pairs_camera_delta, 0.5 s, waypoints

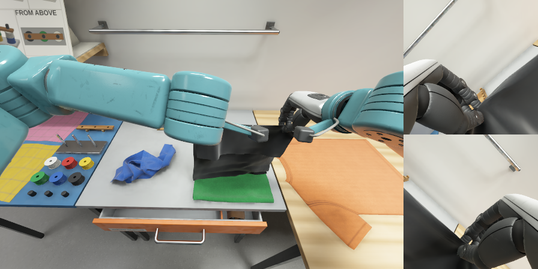R 211 -20 394, 0 50 87, 1 -87 50, 0, tips 16 42 123, 20 55 125, 4 53 124. L 12 -21 396, 0 50 87, -1 87 -50, 0, tips 15 -42 123, 22 -55 125, 4 -55 124. Base. Head 0 45. Camera 1293, 0 -71 -71

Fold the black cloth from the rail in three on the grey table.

R: position x=+0 y=+8 z=+19 rotation rx=-1.6 ry=+0.0 rz=+0.0 grip=+1 thumb thumb_x=+1 thumb_y=+12 thumb_z=-4 index index_x=+0 index_y=-9 index_z=-3 middle middle_x=+0 middle_y=-2 middle_z=-1 | L: position x=+0 y=+8 z=+18 rotation rx=-2.0 ry=-0.1 rz=+0.0 thumb thumb_x=+2 thumb_y=-11 thumb_z=-4 index index_x=-1 index_y=+8 index_z=-3 middle middle_x=+0 middle_y=+3 middle_z=-1 | head pan=+0.1 tilt=+0.0
